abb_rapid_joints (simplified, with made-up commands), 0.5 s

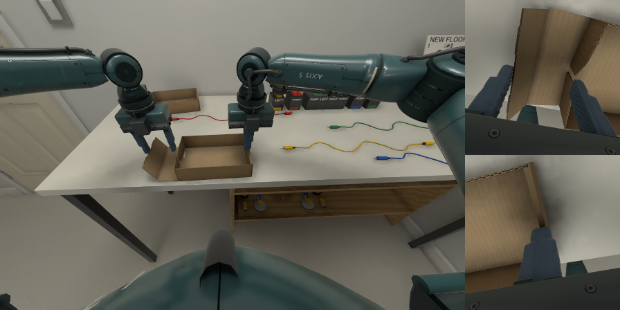R joints 102 24 -97 91 -79 88 -114, 474 -69 916, 1 0 -100, 1 -100 0, 0. L joints 114 42 -111 100 107 -80 54, 470 184 919, 1 -4 -100, 2 -100 4, 65. Torso joints 293. Base. Camera 110 -4 1225, 72 -4 -69, -6 -100 0
T_ROB_R: MoveAbsJ [102.2,23.9,-96.5,90.9,-79.1,88.0,-114.3], v10, fine, tool0;
T_ROB_R: g_MoveTo 0.0;
T_ROB_L: MoveAbsJ [113.6,41.7,-111.0,99.6,107.5,-80.3,54.3], v10, fine, tool0;
T_ROB_L: g_MoveTo 64.9;
Set_torso [293.2];
Set_base [0.0,0.0,0.0];

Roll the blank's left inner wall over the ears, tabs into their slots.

T_ROB_R: MoveAbsJ [101.4,23.8,-97.2,90.8,-79.6,87.4,-114.3], v20, fine, tool0;
T_ROB_R: g_MoveTo 0.2;
T_ROB_L: MoveAbsJ [116.5,33.8,-108.2,95.5,112.6,-83.0,58.0], v150, fine, tool0;
T_ROB_L: g_MoveTo 64.6;
Set_base [0.0,0.2,0.0];
